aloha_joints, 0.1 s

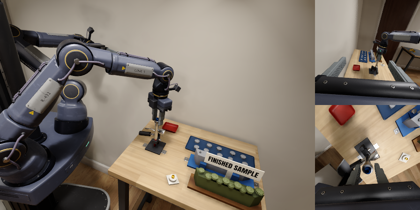R joints -49 58 -22 59 2 77 170, 499 111 172, 0 0 -100, 69 -72 0, 36. L joints 19 -53 -45 120 38 77 92, 182 377 378, 93 -34 -13, -32 -94 12, 110. Torso joints 489. Base. Camera 535 -544 606, -6 88 -48, 99 11 9
[0.333, -0.918, -0.777, 2.102, 0.672, 1.337, 1.600, 1.00, -0.857, 1.004, -0.387, 1.031, 0.043, 1.350, 2.973, 0.33, 0.489, 0.000, 0.000, 0.000]

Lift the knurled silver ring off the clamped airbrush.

[0.333, -0.918, -0.777, 2.102, 0.672, 1.337, 1.600, 1.00, -0.854, 1.004, -0.385, 1.029, 0.044, 1.349, 2.968, 0.00, 0.489, 0.000, 0.000, 0.000]
